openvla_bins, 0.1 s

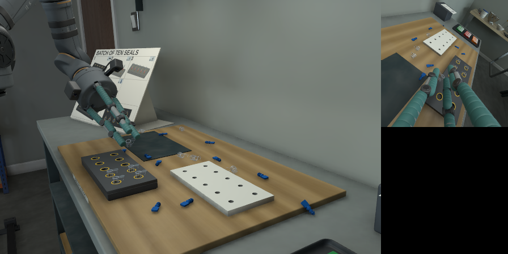R -142 16 744, 59 65 -48, 7 -64 -77, 27. Base. Camera 278, -4 -97 -25

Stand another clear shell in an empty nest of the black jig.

128 131 117 106 121 129 49 128 128 128
